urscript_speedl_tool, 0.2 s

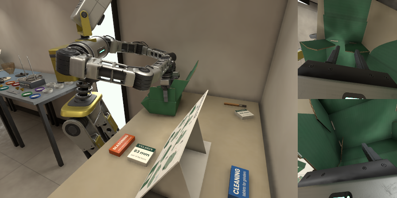R 95 438 929, 5 100 -5, 33 3 94, 87. L 138 456 1119, 4 100 -1, 92 -4 -38, 47. Base. Camera 548, -2 43 90, 100 4 0

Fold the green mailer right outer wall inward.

speedl(in_tool([-0.007, -0.011, -0.005, -0.12, 0.00, -0.01]), a=5) # right
rq_move(35) # right
speedl(in_tool([0.000, 0.000, 0.000, 0.00, 0.00, 0.00]), a=5) # left
rq_move(147) # left
set_base([0.000, 0.000, 0.00])
